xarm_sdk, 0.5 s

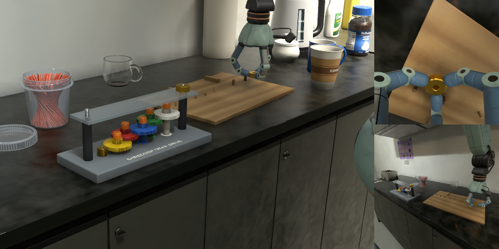R 503 -122 34, 1 0 -100, -16 99 0, 25, tips 0 -21 132, 17 9 132, -17 10 132. Base. Camera -505 1048 447, 69 -64 -34, -67 -74 3
arm.set_servo_cartesian([503.1, -122.1, 33.9, -179.9, 0.5, -170.6])
arm.set_gripper_position(148)
arm.move_thumb(0.0, -21.3, 131.7)
arm.move_index(17.5, 9.4, 131.7)
arm.move_middle(-17.3, 9.8, 131.8)
base.move(0.0, 0.0, 0.0)

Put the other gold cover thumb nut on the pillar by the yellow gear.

arm.set_servo_cartesian([477.0, -23.9, 70.7, -180.0, 0.1, -154.8])
arm.set_gripper_position(55)
arm.move_thumb(0.0, -16.3, 129.7)
arm.move_index(9.9, 5.9, 127.3)
arm.move_middle(-9.9, 5.2, 127.3)
base.move(0.0, 0.1, 0.0)
